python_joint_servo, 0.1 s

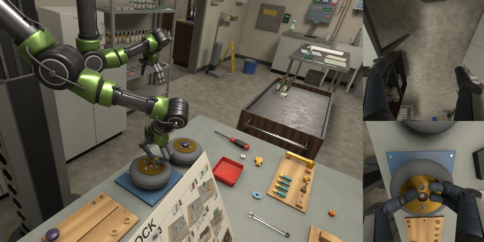R joints -32 35 41 22 -108 34, 501 92 80, 3 1 -100, 100 -3 3, 17, tips 0 -18 129, 12 17 131, -12 17 130. L joints 63 -8 118 -43 -111 -86, 167 550 193, 4 13 -99, -98 17 -1, 126, tips 0 75 145, 12 -74 147, -12 -74 147. Torso joints 845. Base. Camera 837 -486 648, -35 79 -50, 88 46 12
right.servo_j([-0.564, 0.617, 0.719, 0.384, -1.886, 0.602])
right.gripper.move(0.017)
right.move_thumb(0.000, -0.018, 0.129)
right.move_index(0.012, 0.017, 0.131)
right.move_middle(-0.012, 0.017, 0.130)
left.servo_j([1.100, -0.133, 2.068, -0.746, -1.930, -1.496])
left.gripper.move(0.126)
left.move_thumb(0.000, 0.075, 0.145)
left.move_index(0.012, -0.074, 0.147)
left.move_middle(-0.012, -0.074, 0.147)
torso.move(0.845)
base.move(0.000, 0.000, 0.000)

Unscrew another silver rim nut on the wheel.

right.servo_j([-0.520, 0.499, 0.906, 0.619, -1.722, 1.088])
right.move_middle(-0.012, 0.017, 0.131)
left.servo_j([1.100, -0.133, 2.066, -0.745, -1.929, -1.496])
